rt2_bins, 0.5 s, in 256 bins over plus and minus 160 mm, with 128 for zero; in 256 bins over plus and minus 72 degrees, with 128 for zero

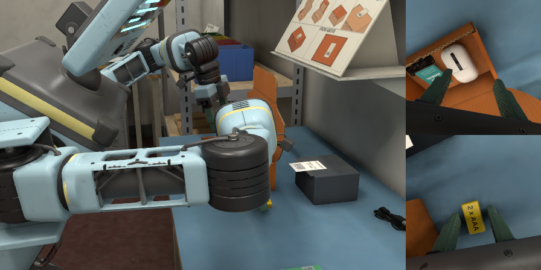R 527 -17 15, 21 -1 -98, -10 -100 -1, 44. L 472 245 130, 24 1 -97, 58 80 15, 67. Base. Camera 316 -856 474, 9 94 -32, 99 -10 -3

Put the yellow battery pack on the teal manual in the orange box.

0 128 128 128 128 128 128 173 128 128 128 128 128 128 100 128 128 128
